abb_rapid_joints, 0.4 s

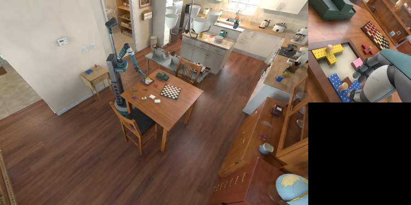R joints 24 28 137 -26 -5, 473 -171 63, 4 -8 -100, 94 -34 6, 25, tips 15 27 124, 24 67 126, 7 67 126. Torso joints 831. Base. Camera 741 -1996 1535, -3 65 -76, 100 5 1
MoveAbsJ [24.1,28.1,136.8,-25.5,-5.1], vmax, fine, tool0;
g_MoveTo 24.7;
Set_thumb [14.9,27.1,124.3];
Set_index [23.7,66.8,125.9];
Set_middle [6.8,66.9,125.7];
Set_torso [831.1];
Set_base [0.0,0.0,0.0];

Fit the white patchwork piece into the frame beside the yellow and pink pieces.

MoveAbsJ [33.3,29.4,126.0,-15.1,-3.9], vmax, fine, tool0;
g_MoveTo 25.1;
Set_thumb [14.9,26.8,124.4];
Set_index [23.7,66.9,125.9];
Set_middle [6.8,67.0,125.7];
Set_base [-0.3,0.0,0.0];
